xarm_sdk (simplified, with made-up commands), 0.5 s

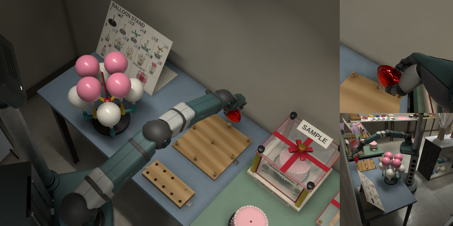R 711 443 149, -4 8 -100, 90 44 0, 44, tips 15 14 124, 21 73 125, 4 73 125. Base. Camera 243 -533 1597, 11 57 -82, 98 -18 1
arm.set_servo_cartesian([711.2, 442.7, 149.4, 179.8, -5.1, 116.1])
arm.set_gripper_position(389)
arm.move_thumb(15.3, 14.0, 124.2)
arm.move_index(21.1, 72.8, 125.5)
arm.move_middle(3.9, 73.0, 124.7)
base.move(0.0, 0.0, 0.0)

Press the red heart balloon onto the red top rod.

arm.set_servo_cartesian([712.1, 442.1, 149.8, 180.0, -17.3, 100.7])
arm.set_gripper_position(279)
arm.move_thumb(16.1, 23.7, 123.2)
arm.move_index(20.4, 65.7, 123.4)
arm.move_middle(4.0, 69.9, 124.0)
base.move(0.1, 0.0, 0.0)
